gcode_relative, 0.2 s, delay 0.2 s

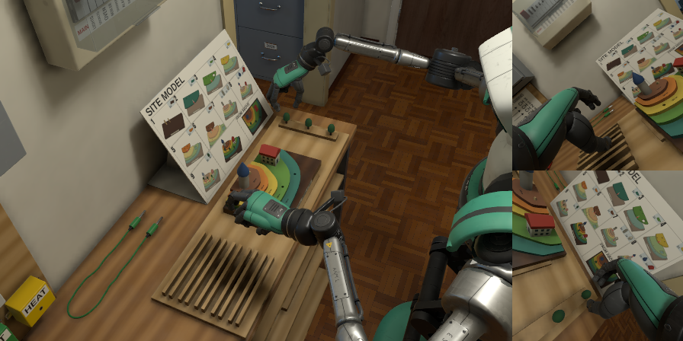R 643 -296 91, 0 -1 -100, 86 51 0, 37, tips 15 21 125, 24 73 126, 7 72 126, -10 40 66, -21 39 60. L 539 169 142, 57 -8 -81, -80 13 -58, 66, tips 15 -7 124, 24 -87 126, 6 -87 125, -10 -41 66, -22 -39 60. Base. Camera 190 780 973, 33 -63 -70, -90 -43 -4

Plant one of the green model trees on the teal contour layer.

T1 G91 G1 X-0.3 Y0.3 Z-0.7 A0.0 B0.0 C0.0 S37.0
T2 G91 G1 X-0.7 Y0.0 Z-0.5 A0.0 B0.0 C0.0 S65.3
